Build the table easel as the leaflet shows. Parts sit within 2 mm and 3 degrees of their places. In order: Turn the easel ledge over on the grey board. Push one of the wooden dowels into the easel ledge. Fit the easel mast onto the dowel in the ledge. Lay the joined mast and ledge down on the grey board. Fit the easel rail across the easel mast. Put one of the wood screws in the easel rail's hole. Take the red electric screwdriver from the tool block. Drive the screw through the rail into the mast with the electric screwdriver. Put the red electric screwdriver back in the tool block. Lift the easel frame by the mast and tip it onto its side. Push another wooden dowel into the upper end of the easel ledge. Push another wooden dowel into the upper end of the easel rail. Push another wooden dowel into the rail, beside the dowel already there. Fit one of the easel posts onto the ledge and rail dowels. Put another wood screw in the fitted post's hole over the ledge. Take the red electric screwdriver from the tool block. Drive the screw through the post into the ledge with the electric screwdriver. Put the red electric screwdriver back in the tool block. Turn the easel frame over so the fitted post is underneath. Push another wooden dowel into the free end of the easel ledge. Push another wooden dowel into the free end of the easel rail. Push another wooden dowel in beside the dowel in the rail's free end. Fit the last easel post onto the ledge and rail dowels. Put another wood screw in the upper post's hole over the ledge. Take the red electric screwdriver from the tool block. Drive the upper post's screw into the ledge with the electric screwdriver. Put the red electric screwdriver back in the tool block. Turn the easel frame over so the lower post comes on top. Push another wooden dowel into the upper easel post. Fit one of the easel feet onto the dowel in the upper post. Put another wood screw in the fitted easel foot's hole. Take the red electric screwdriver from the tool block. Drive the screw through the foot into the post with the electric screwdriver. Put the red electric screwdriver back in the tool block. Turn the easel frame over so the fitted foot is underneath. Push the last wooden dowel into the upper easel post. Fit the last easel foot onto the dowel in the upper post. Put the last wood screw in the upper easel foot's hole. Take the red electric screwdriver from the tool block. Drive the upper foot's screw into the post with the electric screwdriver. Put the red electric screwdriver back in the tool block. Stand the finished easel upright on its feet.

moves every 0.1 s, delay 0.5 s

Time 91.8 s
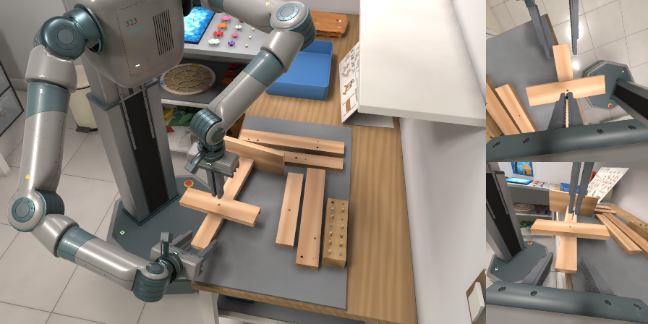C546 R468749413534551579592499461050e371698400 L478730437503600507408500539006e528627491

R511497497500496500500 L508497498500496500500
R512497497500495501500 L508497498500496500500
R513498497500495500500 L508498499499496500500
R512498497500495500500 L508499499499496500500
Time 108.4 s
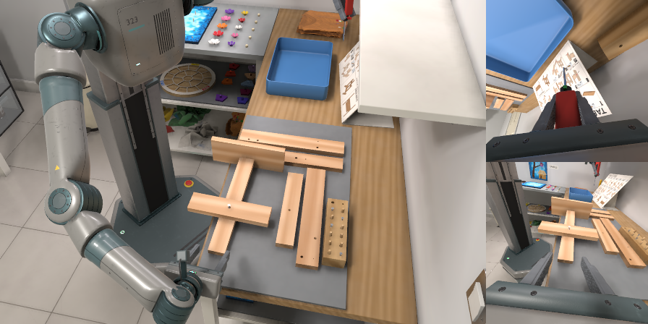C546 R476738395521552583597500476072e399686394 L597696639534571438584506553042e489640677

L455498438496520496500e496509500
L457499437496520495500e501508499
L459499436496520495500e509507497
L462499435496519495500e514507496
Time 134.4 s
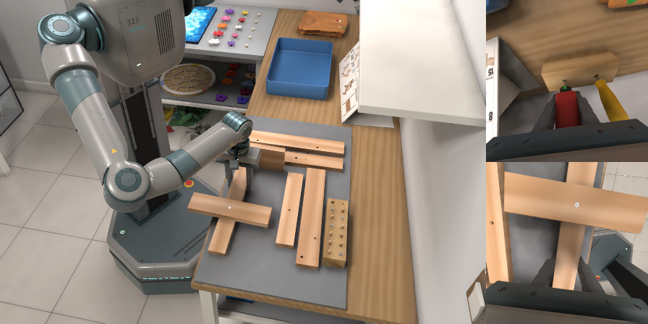C546 R493751464502600507403500524049e428682403 L643728673554583483531500595042e537640648

hold
L497497500501500500524
hold
L497496500
R499497500 L496496499500500500500
R499489500 L494494499
R500479499500499498500 L492492499
R504467496501496488500 L490488500
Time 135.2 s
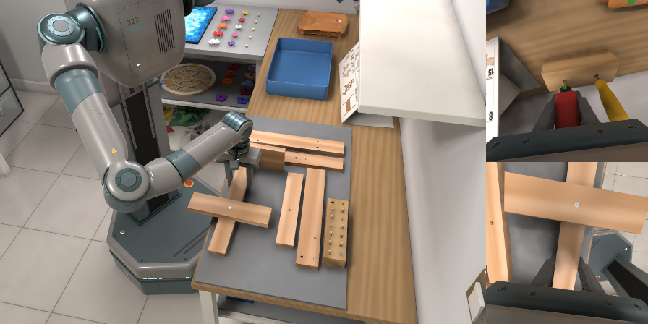C546 R493751464501600507403500524050e428682403 L643728673554583483531499595059e537640648

R508458491502494477500 L489486501e485497515
R511458484502492468500 L489484501e486497514
R513462479502493465500 L488482501e486496513
R515467475501494464500 L484477503e479494518
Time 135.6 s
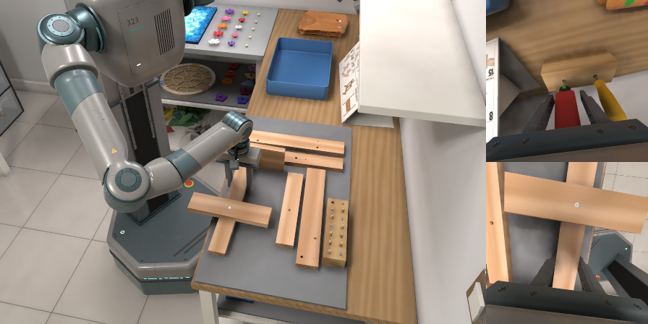C546 R493751464501600508403499524050e428681402 L643728674553583483531499595066e534640650

R516469474501495463500 L479470505
R516469473500496463500 L474461508
R514470472499498463500 L470456508501502499500
R513470472498499463500 L467458501507510495500
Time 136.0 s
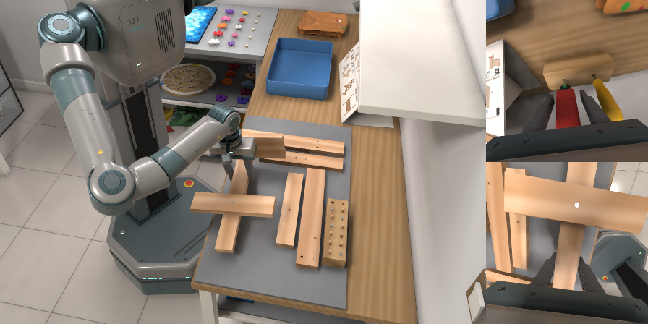C546 R496738461528596511405526517050e413679394 L640724674553583483531499595066e528639656

R512472472497500463500 L466465490514519491500
R511475474495500464500 L465474476519527489500e450486525
R509478476494501465500 L464482465521530490500e455485519
R507483479494501467500 L463489454521532492500e461485514
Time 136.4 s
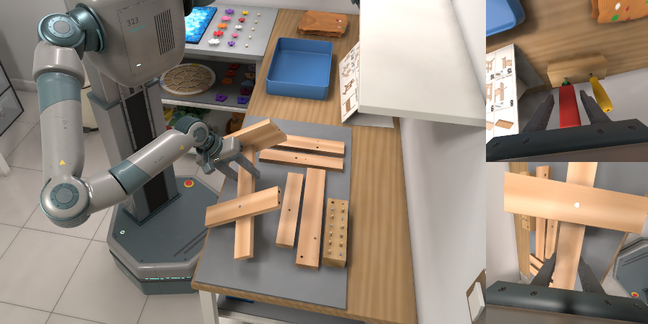C546 R503728452565575516424563512050e388683390 L633713676553583484531499595066e516635665

R505490482494501470500 L461494448521532494500e469484510
R504498487494501474500 L462496442519533495500e476486507
R501508491494502479500 L462499439518532497500e484486504
R499518496 L463502438517532499500e492487501
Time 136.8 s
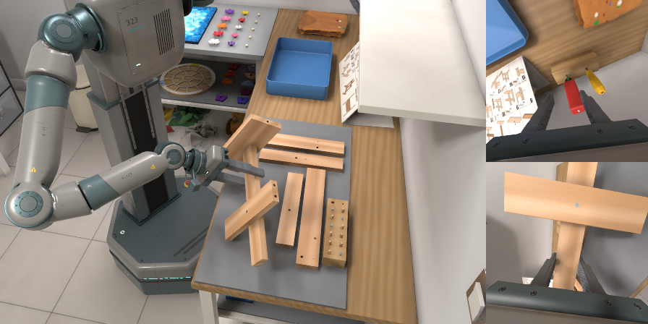C546 R508719443590541515458590509050e369692396 L622702672557581485550480584066e499629673

R498521498499502494500 L465503437516531500500e499489499
R499516499 L466504436514531501500e503490498
L468505435513530501500e510494496
L469506434512530502500e517496494
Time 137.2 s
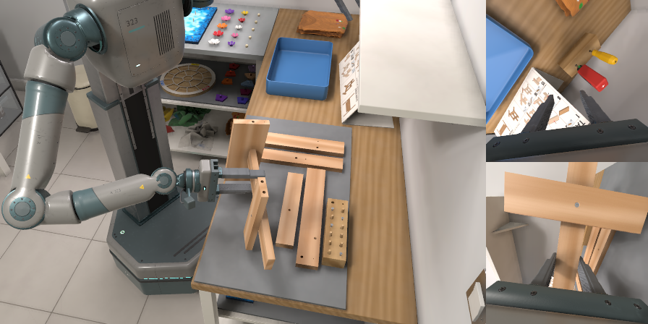C546 R510716437599508513492600502050e360711412 L610700654558580484574457552066e489623676

L470506435512529502500e522497492
L471507434511529503500e528501490
L473507434511529503500
L474507434510529504500
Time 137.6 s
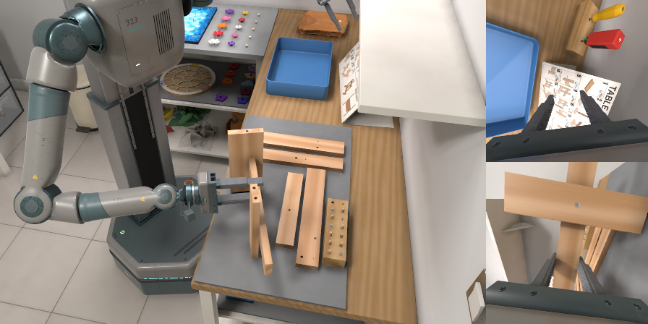C546 R510723436599500511500600500050e358718421 L598701632551584480586451512066e489619676

L475507434510528504500
L476507433509528504500
L478506437508527504500
L484504456505519503500
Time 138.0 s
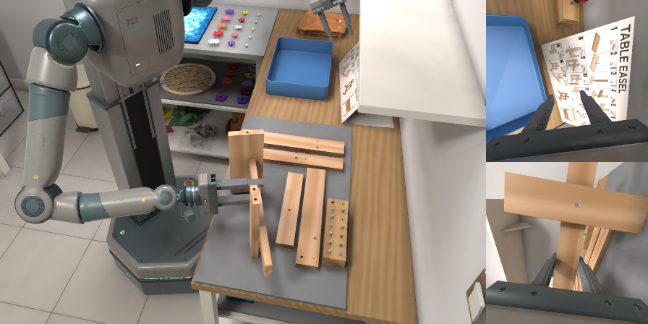C546 R510723436599500511500600500050e358718421 L589704609541588476585454475066e498619673

L491501478
L496499494500503500500
hold
hold
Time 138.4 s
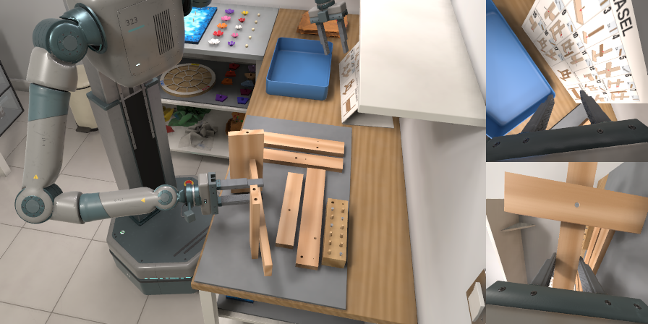C546 R510723436599500511500600500050e358718421 L581707586528593476573463442066e514622666

hold
hold
L500499500
L501500501
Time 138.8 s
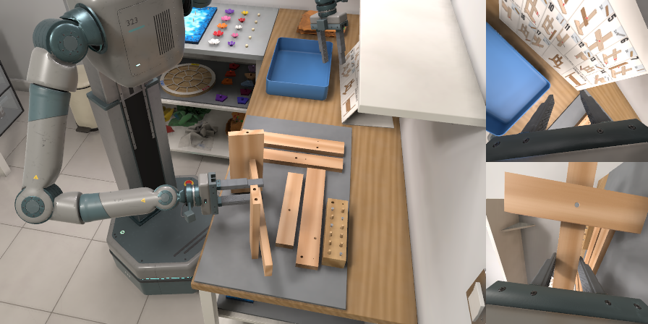C546 R510723436599500511500600500050e358718421 L579708578523594475566466432066e518624663

hold
hold
hold
L492501477503509501500
L486504455505519503500
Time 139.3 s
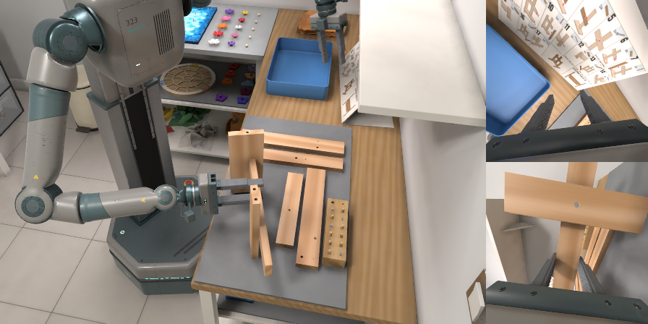C546 R510723436599500511500600500050e358718421 L579708578523594475565466432066e518624663

L482507436507527504500
L483507432507528504500
L483507432506529504500
L483506433505529504500
L484507433505529503500e547529438
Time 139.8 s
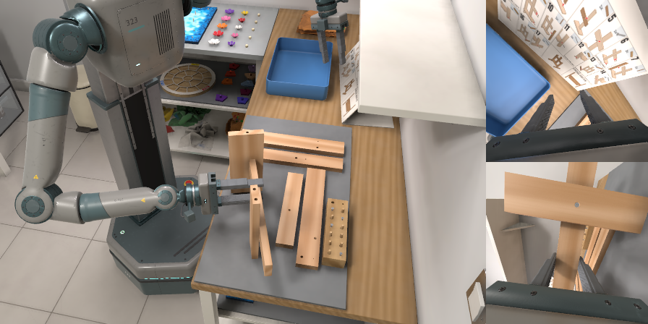C546 R510723436599500511500600500050e358718421 L578708575521595475562468429066e523626660

L486506432505529503500
L487506432504529503500
L488506432504529503500
L489507433503529502500
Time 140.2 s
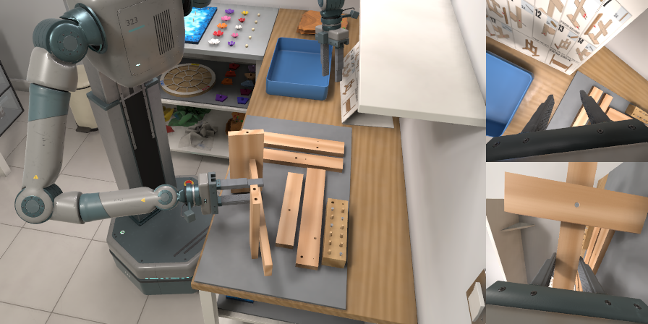C546 R510723436599500511500600500050e358718421 L573711551508597478536477410066e541638643

L490506433503529502500
L491506433502530501500
L492506433502530501500
L494506433501530500500
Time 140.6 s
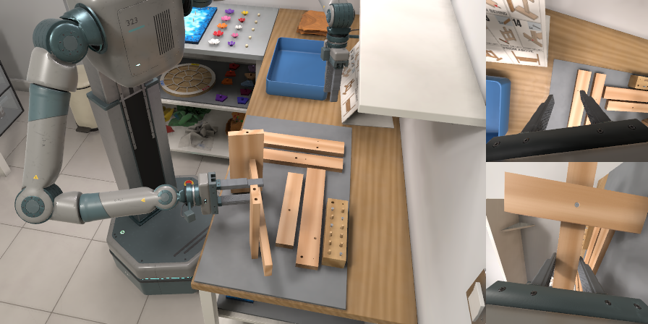C546 R510723436599501511499600500050e358718421 L569714528497599483503483401066e556646619

L495507433501531500500e505505419
L496507433501531499500
L497507432500532499500
L498507433500533498500
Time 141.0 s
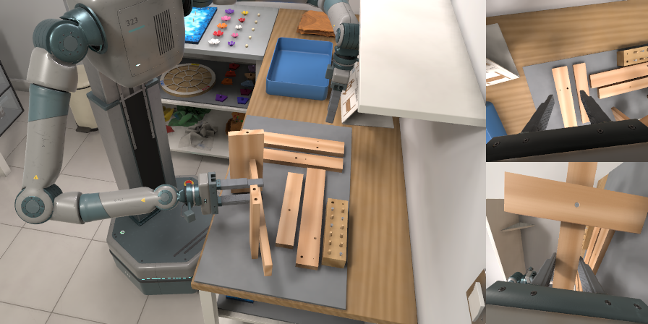C546 R510723436599501511499600500050e358718421 L566717505489599489469486406066e564652592

L500508433499534498500
L501509433499535496500
L502510434498536495500
L503512437497537494500
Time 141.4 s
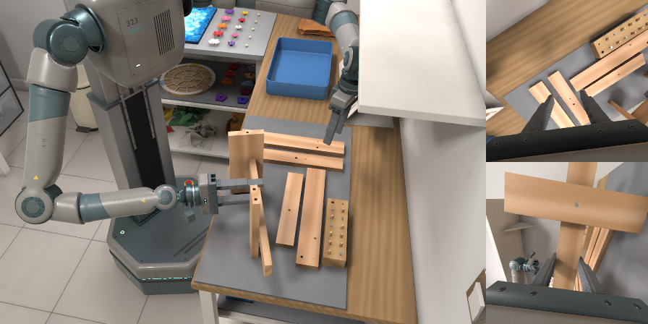C546 R510723436599500511500600500050e358718421 L565720481485599496437488424066e565654564

L505514442496538494500
L506516451496537493500
L506518460495535492500
L504522475496526493500
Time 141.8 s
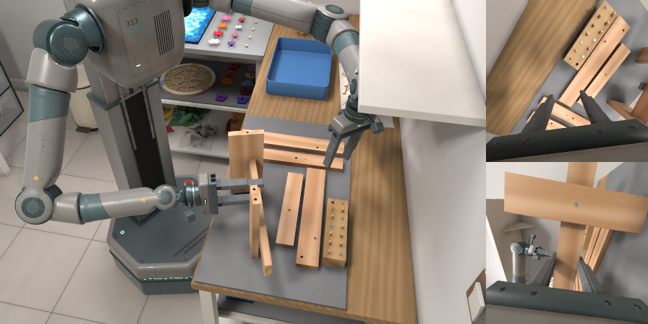C546 R510723436599500511500600500050e358718421 L566723458487599502411489456066e559654537

L503524488497517495500
L502518497
hold
hold
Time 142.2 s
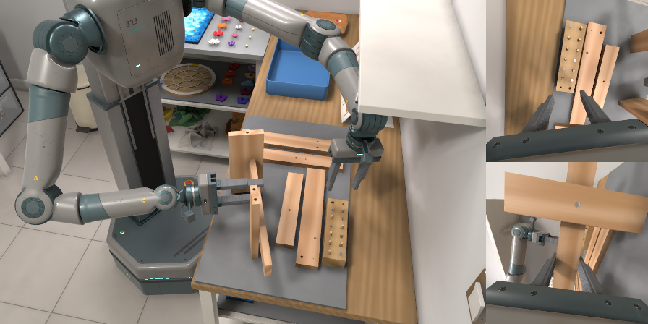C546 R510723436599500511500600500050e358718421 L568728438494600503400494499066e549654517

L500500502499500500500
hold
hold
hold
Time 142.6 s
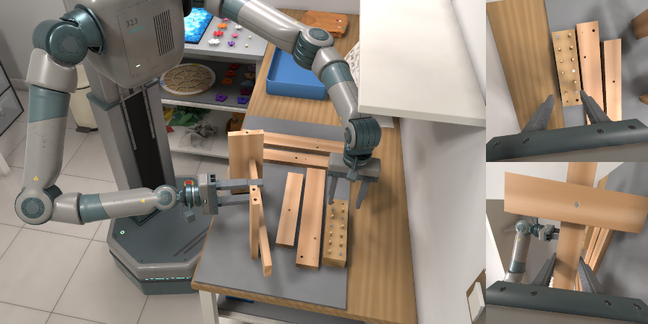C546 R510723436599500511500600500050e358718421 L569735433500600501402500519066e546656513

hold
hold
L499498502
L499499503
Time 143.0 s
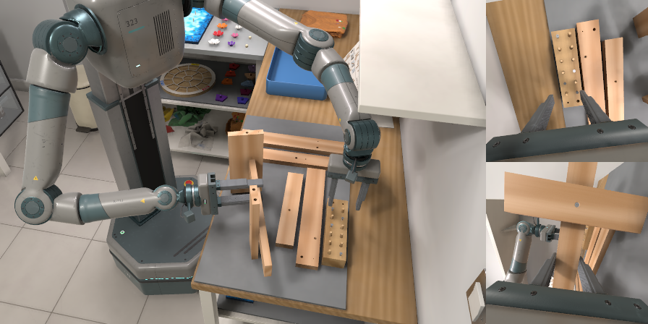C546 R510723436599500511500600500050e358718421 L569736433500600501402500519066e546657514

hold
L499499502
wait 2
L500501501500500500460
L500504501500500500460
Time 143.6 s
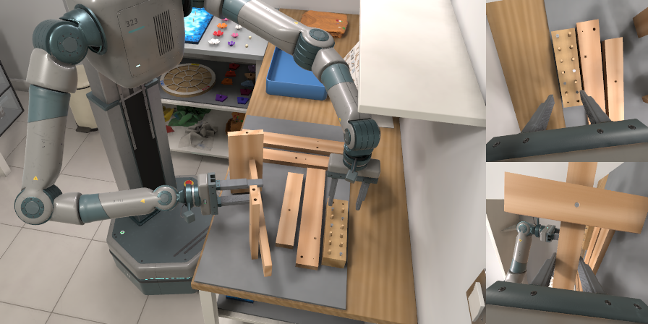C546 R510723436599500511500600500050e358718421 L569736433500600500402500519066e547657515

L500506501500500500460
L500506501500500500487
L500506501
L500507501
L500508501
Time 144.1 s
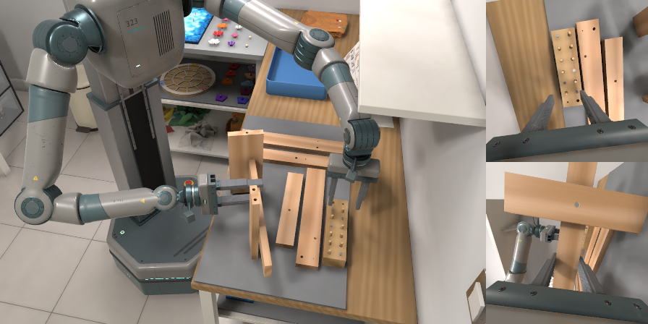C546 R510723436599500511500600500050e358718421 L569736433500600500402500519045e546657514

L500509501
L500507502499500499500
hold
hold
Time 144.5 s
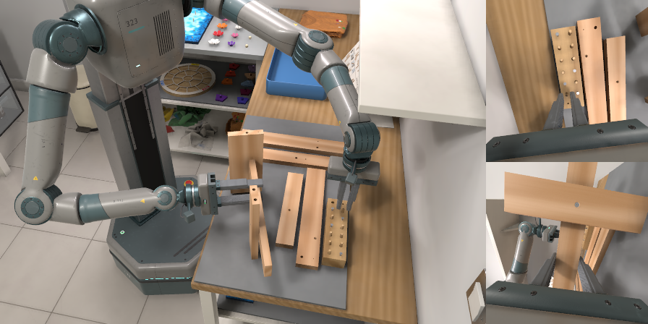C546 R510723436599500511500600500050e358718421 L569739433500600501402500519017e545658514

hold
hold
L499499501500500500483
hold
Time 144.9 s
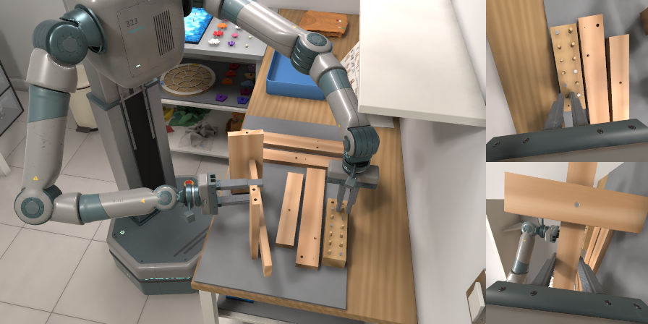C546 R510723436599500511500600500050e358718421 L569742433500600500402500519017e545660514

hold
hold
L500491501
L500475501
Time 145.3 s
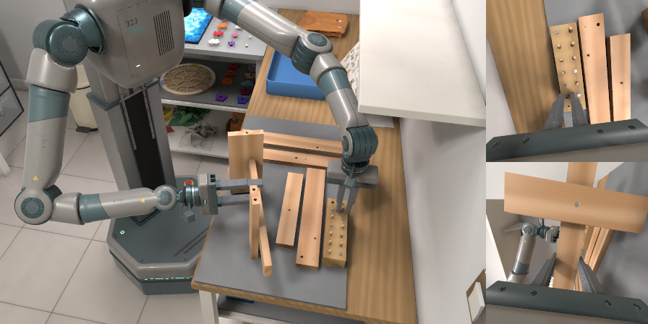C546 R510723436599500511500600500050e358718421 L569742433501600500402501519016e545660514

L495461502503502500500
L486454504510504502500
L474454506517507503500
L464456507521508503500
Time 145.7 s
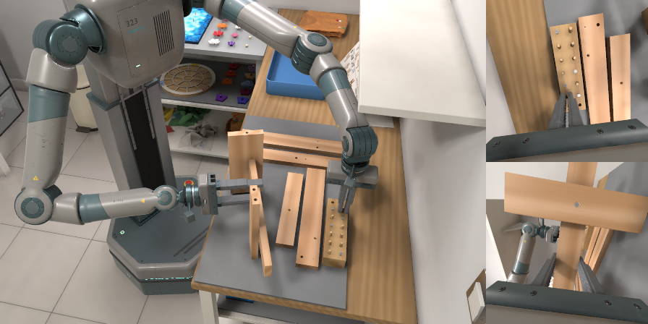C546 R510723436599500511500600500050e358718421 L569742433501600500402501519006e545660514

L456458511522508503500
L452458515521507502500
L449457518519506502500e479476474
L449456521518505502500e484467483
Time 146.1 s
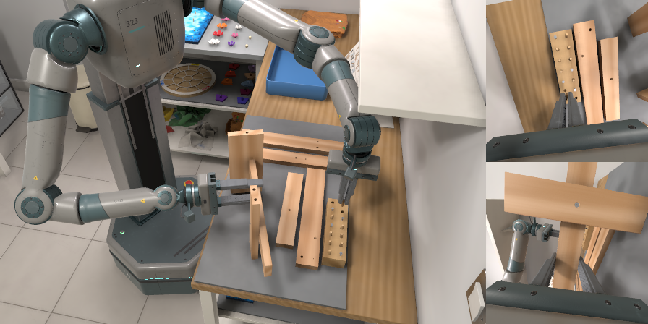C546 R510723436599500511500600500050e358718421 L566728433499600509403497523006e544652510

L449456523515504502500e491460488
L450456526513503501500e494454494
L451457527510501500500e496449498
L453458529508500500500e496444503
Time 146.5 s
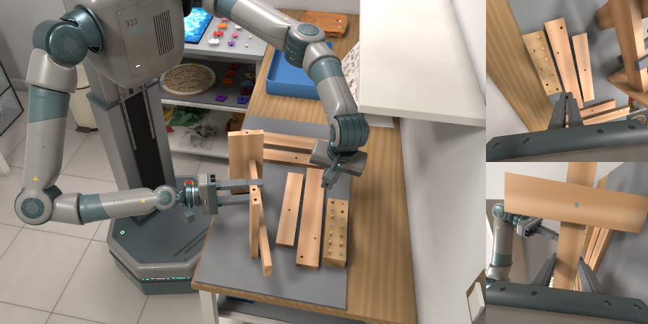C546 R510723436599500511500600500050e358718421 L550714437498594533405488530006e536644499

L453458530505498500500e495439506
L454459531502496499500e495436512
L454460532498493498500e499439519
L455461532494490497500e505446527
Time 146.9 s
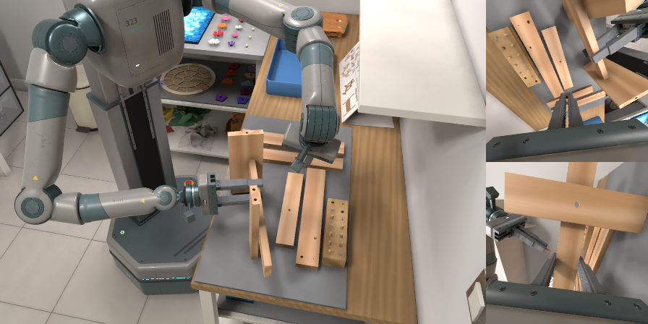C546 R510723436599500511500600500050e358718421 L532699444500588547407482532006e535628497

L458466530489487497500e510454533
L464473526486486497500
L472481519483485497500
L478488513482486497500e516480535
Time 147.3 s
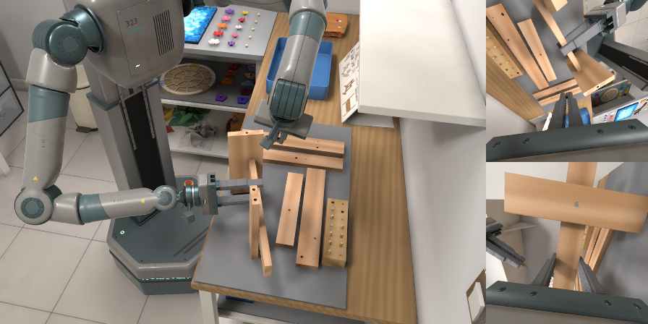C546 R510723436599500511500600500050e358718421 L517685454500586551406484529006e534606501

L484494507481486497500e516486533
L488499503481486497500
L493503501482486497500
L495505498483487497500
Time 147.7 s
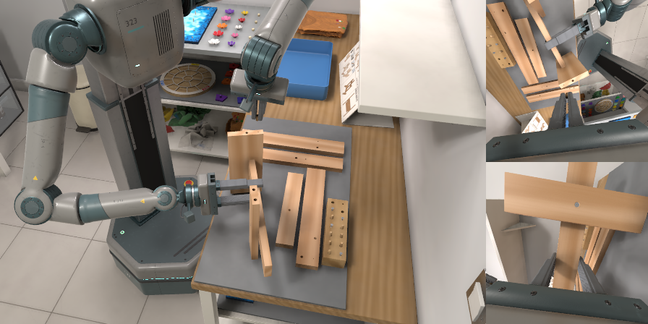C546 R510723436599500511500600500050e358718421 L504675462499593537402492516006e537590513

L497508498485490498500
L498513498489493499500
L500513500493496500500
L500509500497498500500
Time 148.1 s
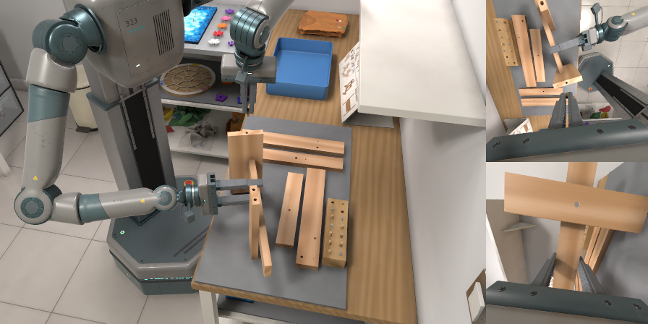C546 R510723436599500511500600500050e358718421 L499674464499599516400499501006e541585524

hold
hold
hold
hold
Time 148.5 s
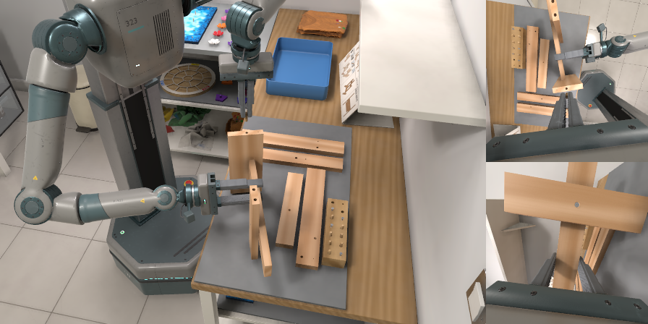C546 R510723436599500511500600500050e358718421 L499678463500600501400500491006e543584529

L500499502
hold
hold
hold
L500507501
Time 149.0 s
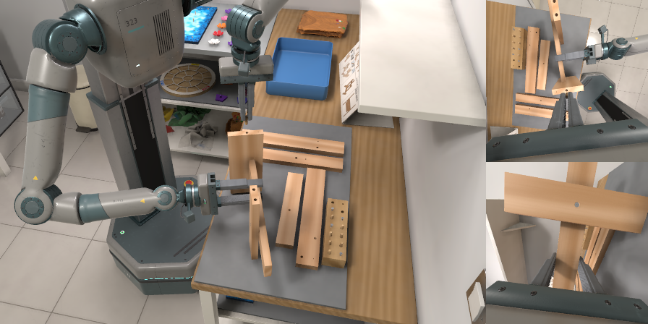C546 R510723436599500511500600500050e358718421 L499679462500600500401500490006e544584529

L501514501
L501518501
L501516501
L501512502
L500509502
L499507502
L499507501
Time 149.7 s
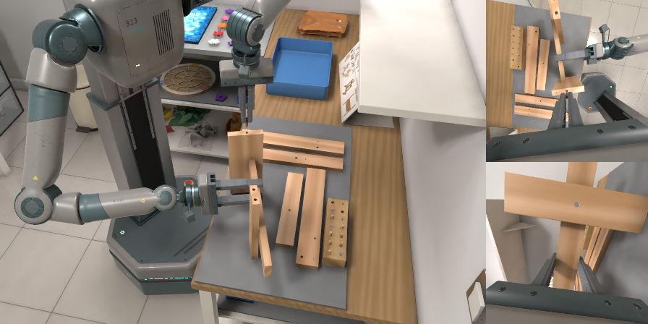C546 R510723436599500511500600500050e358718421 L499683462500600500401500490006e544587528

L499507501
L500507501
hold
hold
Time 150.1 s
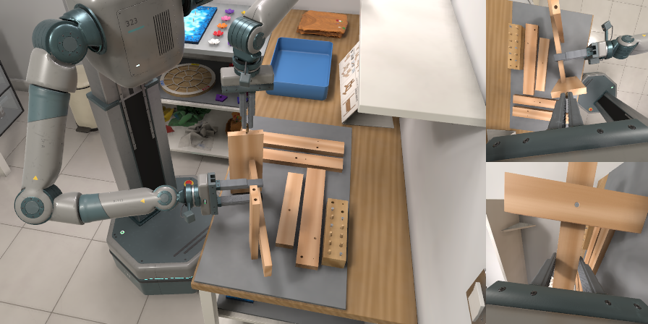C546 R510723436599500511500600500050e358718421 L499687462500600500401500490006e545589527

hold
hold
L500501502500500500510
L500500502500500500509
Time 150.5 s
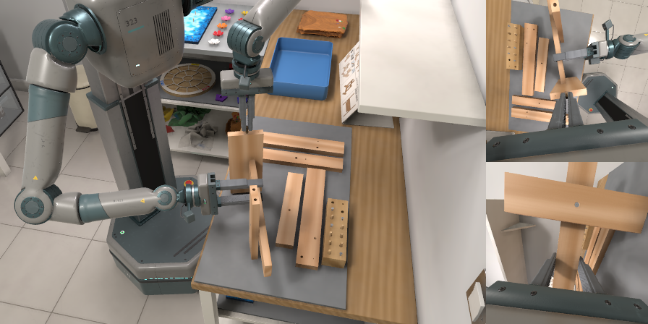C546 R510723436599500511500600500050e358718421 L499689462500600500400500490006e545590526

L500498502
L500495501
L500488501
L498482501
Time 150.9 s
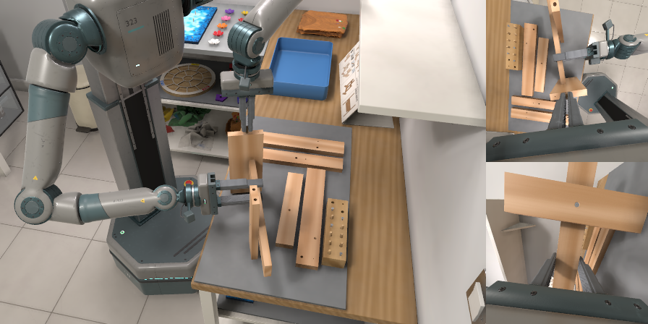C546 R510723436599500511500600500050e358718421 L499689462500600500400500490016e545590526

L493483500e494489499
L487490500
L488500500
L493507501
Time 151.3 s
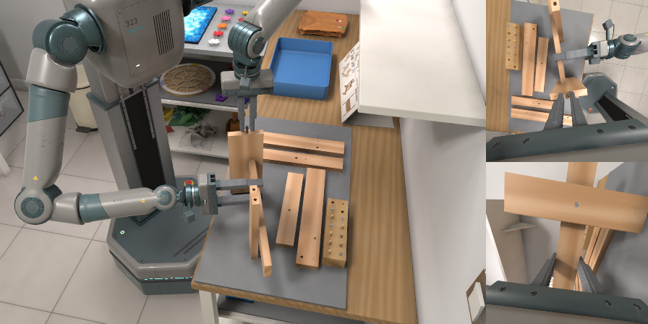C546 R510723436599500511500600500050e358718421 L499688462500600500400500490015e545590527

L498510501
L500510502
L500508502
L500510502
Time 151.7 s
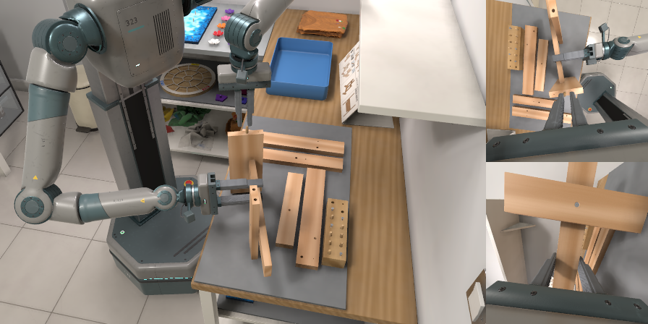C546 R510723436599500511500600500050e358718421 L496684462500600500400500490015e543586526

L500512502
L500513501
L499514502
L499515501
